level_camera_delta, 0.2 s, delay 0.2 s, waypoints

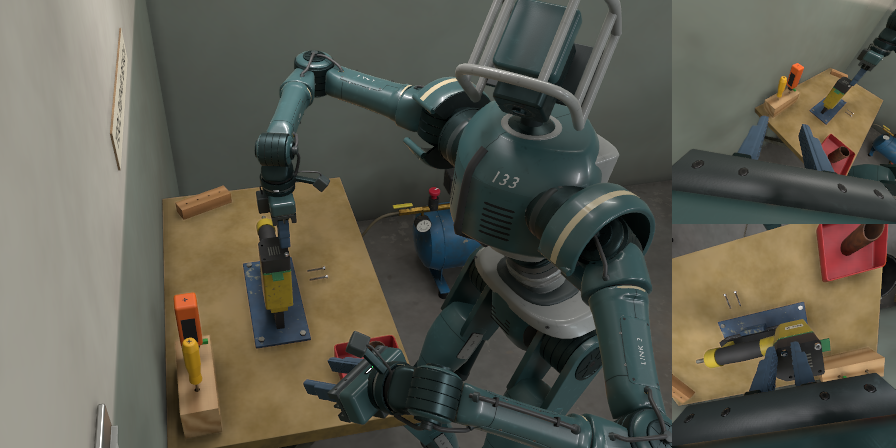R -116 913 1152, 2 100 -1, 20 -1 -98, 20. L -25 814 701, -67 49 57, 64 -1 76, 44. Base. Camera 1147, -1 61 79, 100 1 0

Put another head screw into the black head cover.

R512484529500500500500 L500500500 B500501500
